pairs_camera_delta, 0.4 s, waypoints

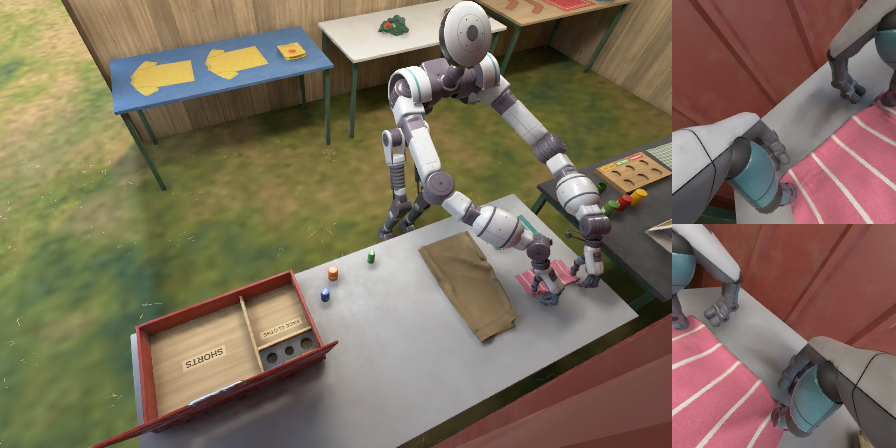R 867 296 1481, -1 62 79, 55 66 -51, 30, tips 22 32 153, 30 83 155, 6 83 154. L 1057 236 1528, 0 62 79, -19 -77 61, 30, tips 22 -33 153, 30 -84 154, 6 -83 154. Base. Camera 1369, 0 -62 -78

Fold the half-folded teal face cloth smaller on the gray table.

R: position x=+9 y=+5 z=-30 rotation rx=-0.1 ry=+0.0 rz=+0.0 grip=+1 thumb thumb_x=+0 thumb_y=+0 thumb_z=+0 index index_x=+0 index_y=+0 index_z=+0 middle middle_x=+0 middle_y=+0 middle_z=+0 | L: position x=+11 y=+3 z=-29 rotation rx=+0.0 ry=+0.1 rz=-0.1 thumb thumb_x=+0 thumb_y=+0 thumb_z=+0 index index_x=+0 index_y=+0 index_z=+0 middle middle_x=+0 middle_y=+0 middle_z=+0 | base forward=+0 left=+0 turn_left=+0.0
